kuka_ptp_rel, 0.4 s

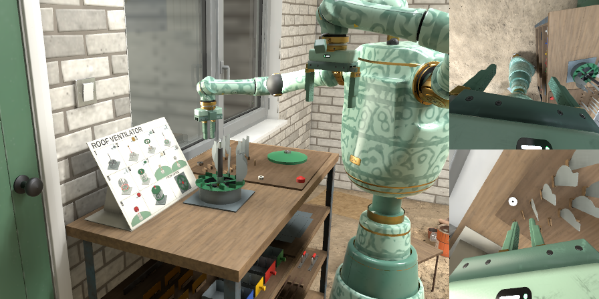R joints 60 57 -47 57 104 -112 -72, 492 -559 147, -1 -1 -100, -98 -20 1, 22. L joints 133 50 -105 102 -106 124 -147, 422 260 433, 0 0 -100, 43 -90 0, 110. Torso joints 407. Base. Camera 1010 1202 621, -30 -91 -28, -95 32 0

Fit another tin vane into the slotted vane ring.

R: PTP_REL {A1 -6.12, A2 3.19, A3 0.72, A4 4.11, A5 -0.44, A6 5.40, A7 -1.60}
L: PTP_REL {A1 -0.03, A2 -0.04, A3 -0.01, A4 -0.08, A5 -0.01, A6 -0.01, A7 -0.03}
